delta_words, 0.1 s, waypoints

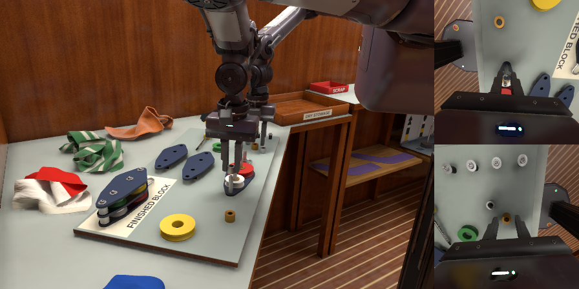R 122 371 964, 0 100 0, 96 0 -28, 36. L 34 327 684, 0 100 0, -96 0 29, 17. Base. Camera 416, 0 37 93, 100 0 0

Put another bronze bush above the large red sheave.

R down 12 tipaway 0 L down 11 near 1 tipaway 0 close 8 B500500500
